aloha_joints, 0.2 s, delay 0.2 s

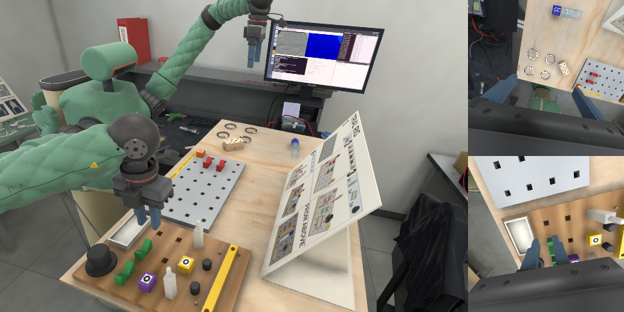R joints -20 101 45 117 111 -106 -51, 552 -518 1157, 0 1 -100, 100 -5 0, 26. L joints 151 32 -116 94 -40 98 -126, 632 110 1401, 0 0 -100, 0 -100 0, 110. Torso joints 554. Base. Camera 817 -861 1581, -20 83 -52, 96 27 6
[2.632, 0.552, -2.020, 1.644, -0.704, 1.714, -2.193, 1.00, -0.345, 1.762, 0.781, 2.042, 1.940, -1.846, -0.887, 0.23, 0.554, 0.000, 0.000, 0.000]

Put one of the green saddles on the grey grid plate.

[2.632, 0.554, -2.021, 1.645, -0.704, 1.714, -2.194, 1.00, -0.334, 1.712, 0.754, 2.008, 1.874, -1.875, -0.958, 0.23, 0.554, 0.000, 0.000, 0.000]
